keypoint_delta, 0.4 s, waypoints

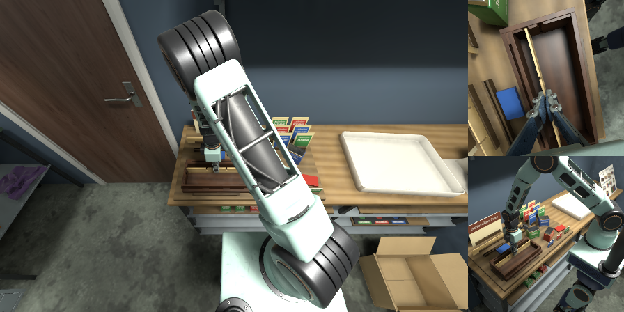R -81 716 433, 0 100 0, 0 0 -100, 3. Base. Head 0 55. Camera 1581, 0 82 57, 100 0 0

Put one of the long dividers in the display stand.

R500500500500500513500500487 B500500500
